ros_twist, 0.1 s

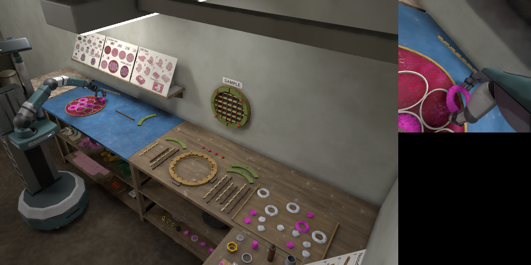R -52 734 58, 0 0 -100, -13 99 0, 66, tips 15 6 124, 24 86 125, 7 87 125. Base. Camera 2134 -620 1393, -49 64 -59, 80 60 -1

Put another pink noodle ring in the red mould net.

twist: {linear: {x: -0.028, y: -0.028, z: -0.003}, angular: {x: -0.01, y: -0.02, z: 0.08}}
gripper: {position: 0.051}
thumb: {thumb_x: 0.000, thumb_y: 0.000, thumb_z: 0.000}
index: {index_x: 0.000, index_y: 0.000, index_z: 0.000}
middle: {middle_x: 0.000, middle_y: 0.000, middle_z: 0.000}
cmd_vel: {linear: {x: 0.000, y: 0.000}, angular: {z: 0.00}}
